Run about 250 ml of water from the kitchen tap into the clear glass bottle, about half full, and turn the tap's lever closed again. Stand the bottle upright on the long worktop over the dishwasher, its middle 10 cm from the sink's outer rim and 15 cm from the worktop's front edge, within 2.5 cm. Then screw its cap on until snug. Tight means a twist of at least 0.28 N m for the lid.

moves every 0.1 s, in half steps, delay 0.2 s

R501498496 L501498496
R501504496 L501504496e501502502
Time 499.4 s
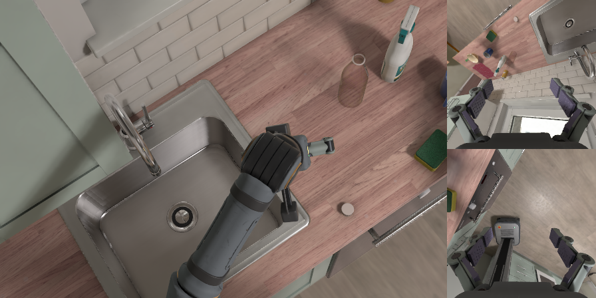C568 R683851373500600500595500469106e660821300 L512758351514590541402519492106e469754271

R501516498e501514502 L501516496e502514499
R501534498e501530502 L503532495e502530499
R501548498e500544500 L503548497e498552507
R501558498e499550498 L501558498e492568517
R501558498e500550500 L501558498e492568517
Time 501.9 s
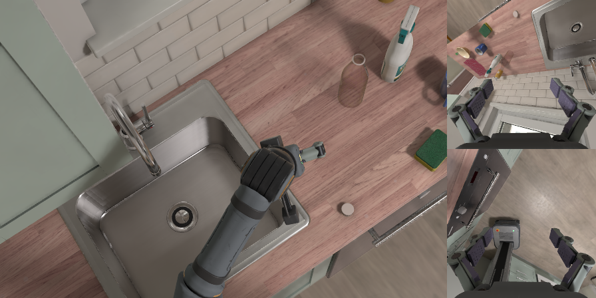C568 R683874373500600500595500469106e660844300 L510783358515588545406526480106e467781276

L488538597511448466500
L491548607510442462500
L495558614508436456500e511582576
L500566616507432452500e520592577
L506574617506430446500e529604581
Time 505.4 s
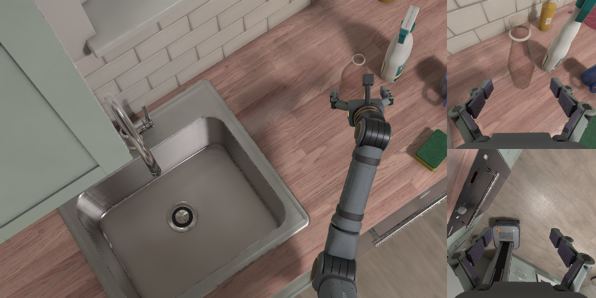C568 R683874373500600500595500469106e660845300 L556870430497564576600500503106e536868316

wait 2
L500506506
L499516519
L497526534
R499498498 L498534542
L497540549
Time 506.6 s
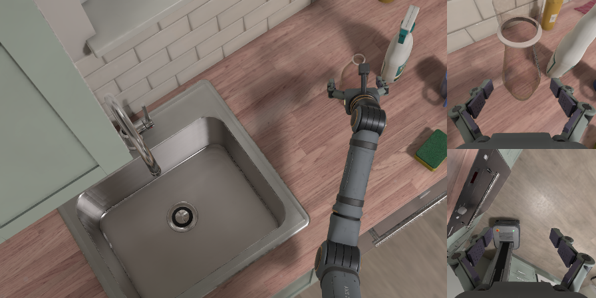C568 R683874373500600500595500469106e660845300 L555880443497565576600500504106e538863322

hold
hold
L501498498500500500460
L501498498500500500460
L501498498500500500460
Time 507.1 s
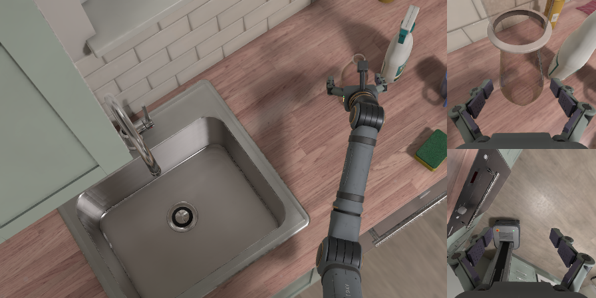C568 R683874373500600500595500469106e660845300 L555882445497564576600500503106e538862324

L499498496500500500460
L499498496500500500460
L499496496502500499460
L499496498502500499460
L499496498500500500490
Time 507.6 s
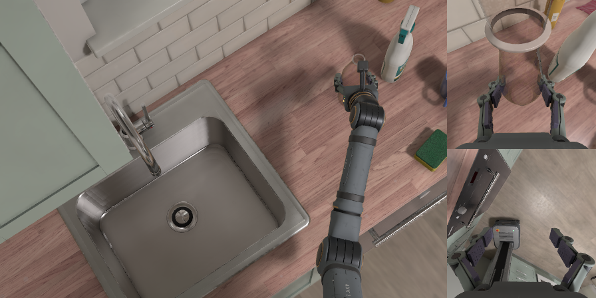C568 R683874373500600500595500469106e660845300 L555882445497565576600500503064e538862324

L499496498500500500490
L501496496500500500490
hold
hold
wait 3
L498480499500496500500
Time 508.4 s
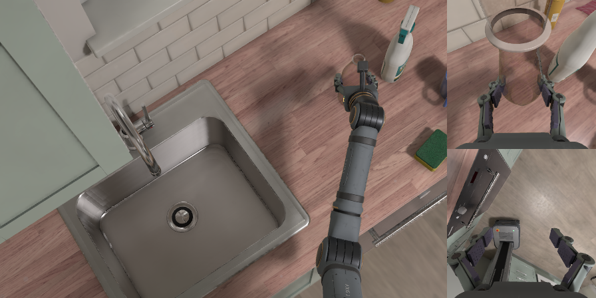C568 R683874373500600500595500469106e660845300 L555882445497564576600500503064e538862324

L493460496500492500500
L475444484500482500500
L451444468500472500500
L419458450500460500500
L393476437500452500500
L376490429501448502500
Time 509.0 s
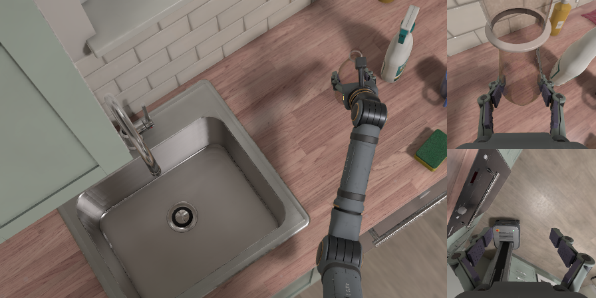C568 R683874373500600500595500469106e660845300 L551874443490565576599500513064e538862324

L370496425501448502500
L370500423499448502500
L372500422498446501500
L372498422498446501500
L372496422501446502500
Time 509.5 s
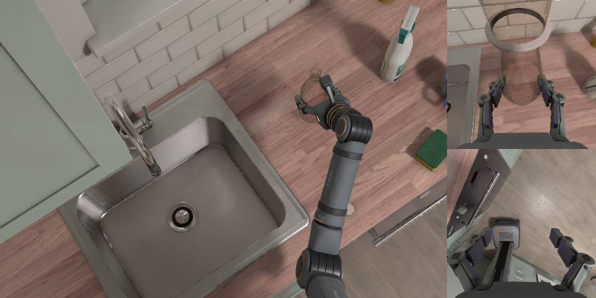C568 R683874373500600500595500469106e660845300 L522872427461564566586499552064e523867316

L372496422501446502500
L371498420499446502500
L371498420498446501500
L373498420498448501500
L373496420500448500500
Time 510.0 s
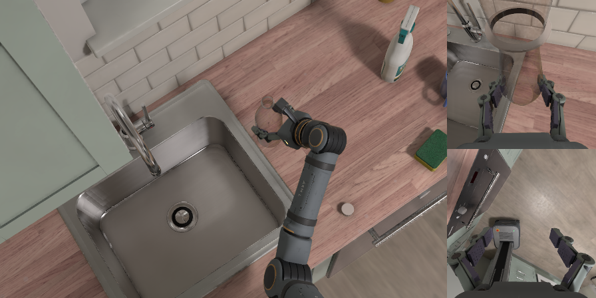C568 R683874373500600500595500469106e660845300 L497872411440564547561499579064e508865312

L373500420498448501500
L376516423498454501500
L382538430498462501500
L393564437501474502500
L403582444500482500500
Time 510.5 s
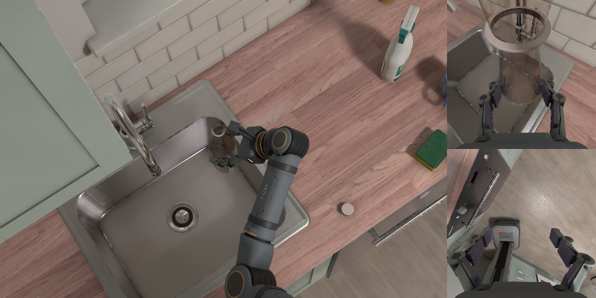C568 R683874373500600500595500469106e660845300 L468873395427565520526500597064e488854307

L411594451500490500500
L416600455500492500500
L426608459
L438614464500498500500
L452612470
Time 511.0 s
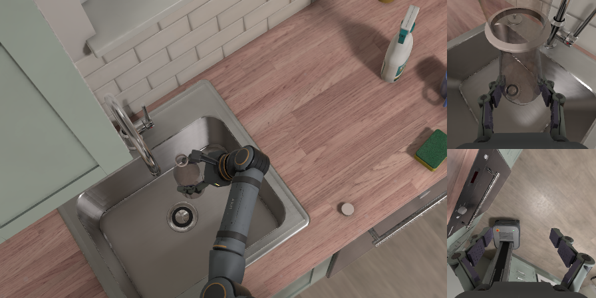C568 R683874373500600500595500469106e660845300 L445892383424564509512500599064e477847297

L464602475
L476582482
L484560486
L493534491
hold
